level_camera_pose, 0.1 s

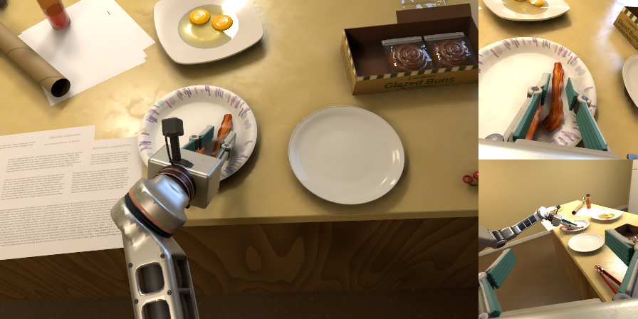R 496 444 192, -96 11 26, 26 0 96, 144. L -77 693 441, 28 55 79, 94 0 -33, 30. Camera 716, -5 87 49, 100 6 0
R624611298404511526526500596144 L481673360528555579594500467030

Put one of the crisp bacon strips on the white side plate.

L481673360527555579594500467020
